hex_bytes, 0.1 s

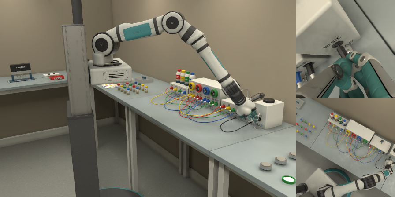R 527 522 1408, 58 75 31, -67 66 -35, 16, tips 0 29 95, 10 0 147, -1 -7 133, 7 -10 114, -8 -1 147. Base. Camera 578, -1 27 96, 100 3 0

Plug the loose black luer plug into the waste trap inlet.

800800800800800800E30800800800800800800800800800800800800800800800800800800
